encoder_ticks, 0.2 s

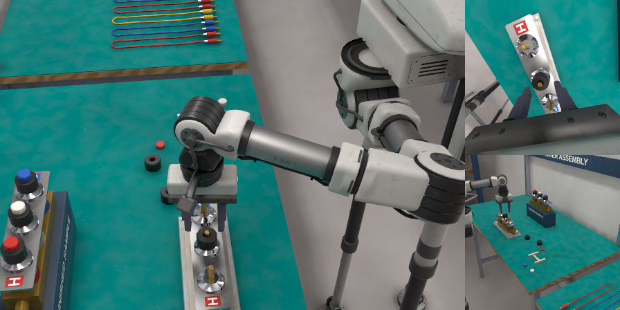R joints -86 105 74 114 70 98 73, 616 184 146, 0 0 -100, 97 -26 0, 46. Torso joints 576. Base. Camera 747 893 959, -18 -72 -67, -97 25 0
1066,3243,2891,3349,2839,3159,2884,46,576,0,0,2048

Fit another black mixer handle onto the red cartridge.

1106,3270,2869,3351,2804,3164,2831,56,576,0,0,2048
